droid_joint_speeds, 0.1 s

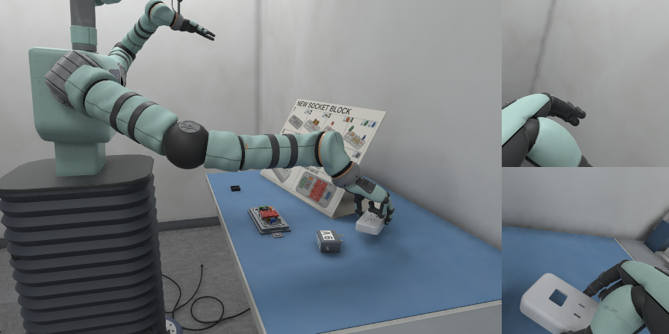R joints 52 48 -36 54 54 -62 87, 676 -425 44, 25 23 -94, 67 -74 0, 29, tips 13 11 105, 13 66 105, 6 38 53. L joints 4 104 49 130 -143 106 -73, 404 355 498, 84 -33 -42, -34 -94 7, 81, tips 13 10 103, 18 -89 104, 3 -89 105. Torso joints 286. Base. Camera 248 -1066 373, 21 94 -28, 98 -22 -1

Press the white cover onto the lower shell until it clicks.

[0.03, 0.17, 0.10, 0.20, 0.28, -0.16, -0.23, 0.83, 0.000, 0.000, 0.000, 0.000, 0.000, 0.000, 0.000, 0.000, 0.000, 0.00, 0.00, 0.00, 0.00, 0.00, 0.01, 0.00, 0.00, 0.000, 0.000, 0.000, 0.000, 0.000, 0.000, 0.000, 0.000, 0.000, 0.000, 0.000, 0.000, 0.00]
